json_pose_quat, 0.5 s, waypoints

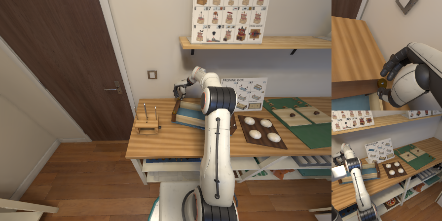R 816 36 1017, 0 -1 -100, 78 63 -1, 29, tips 21 42 176, 34 92 178, 9 92 178, -14 57 94, -31 55 85. Base. Head 0 44. Camera 24 156 1615, 72 0 -70, 0 -100 0
{"arm": {"position": [0.816, 0.036, 1.017], "rotation": [0.002, 0.431, 0.902, -0.005], "gripper": 0.029, "thumb": [0.021, 0.042, 0.176], "index": [0.034, 0.092, 0.178], "middle": [0.009, 0.092, 0.178], "ring": [-0.014, 0.057, 0.094], "little": [-0.031, 0.055, 0.085]}, "base": [0.000, 0.000, 0.000], "head": [0.001, 0.767]}

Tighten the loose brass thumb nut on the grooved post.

{"arm": {"position": [0.818, 0.035, 1.008], "rotation": [-0.002, 0.234, 0.972, -0.001], "gripper": 0.023, "thumb": [0.021, 0.045, 0.176], "index": [0.034, 0.089, 0.178], "middle": [0.009, 0.088, 0.178], "little": [-0.029, 0.056, 0.084]}}
